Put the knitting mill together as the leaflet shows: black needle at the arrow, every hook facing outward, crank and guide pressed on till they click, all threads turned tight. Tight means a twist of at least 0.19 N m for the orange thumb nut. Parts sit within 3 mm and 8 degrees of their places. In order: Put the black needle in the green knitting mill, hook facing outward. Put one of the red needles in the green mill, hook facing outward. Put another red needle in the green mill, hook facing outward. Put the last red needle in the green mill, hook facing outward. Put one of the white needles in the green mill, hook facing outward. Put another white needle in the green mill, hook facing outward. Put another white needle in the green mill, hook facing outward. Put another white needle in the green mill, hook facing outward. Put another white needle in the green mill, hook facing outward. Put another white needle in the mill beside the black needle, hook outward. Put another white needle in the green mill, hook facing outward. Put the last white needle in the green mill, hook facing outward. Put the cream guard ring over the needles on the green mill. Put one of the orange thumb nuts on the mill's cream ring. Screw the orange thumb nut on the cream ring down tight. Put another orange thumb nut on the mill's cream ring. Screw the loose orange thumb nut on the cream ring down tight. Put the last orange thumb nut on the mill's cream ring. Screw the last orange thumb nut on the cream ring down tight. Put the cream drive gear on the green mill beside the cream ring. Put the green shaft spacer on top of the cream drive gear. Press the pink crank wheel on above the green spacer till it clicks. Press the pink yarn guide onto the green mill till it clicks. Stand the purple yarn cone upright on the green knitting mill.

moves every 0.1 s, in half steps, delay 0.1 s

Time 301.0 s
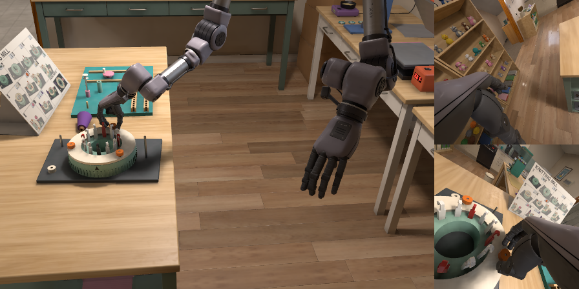C533 R414715606500600500405500531033t515523625i523571625m505571625r489540566l473538559e499646649 L563655459500600500563500578096t515512623i526395624m505394625r484394622l460398603e614633545

R520500453
R521498477
R519500526
R520504555m500496499
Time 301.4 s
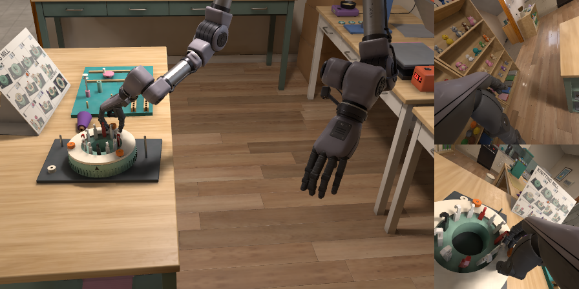C533 R417714601500600499405500530035t515523625i523571625m505576626r489540566l473538559e501645645 L563655458500600500563500578096t515512623i526395624m505394625r484394622l460398603e614633545

R517506557m500492498
R486504545m500493498
R453504527i499493500m500498500
R448498494i500497500m500501501
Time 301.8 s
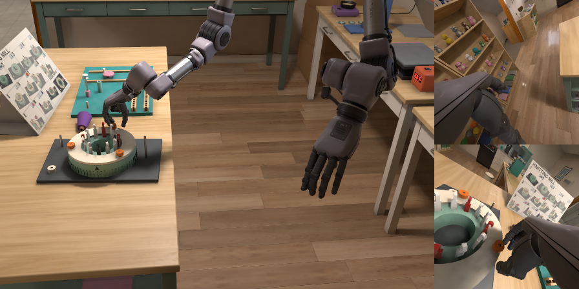C533 R417715611500600500405500530033t515523625i523572625m505569625r489540566l473538559e503648654 L563656459500600500563500578096t515512623i526395624m505394625r484394622l460398603e614633545

R472498466
R486498451m500501500
R483496446t507505500i500501500
R510494453t508509499
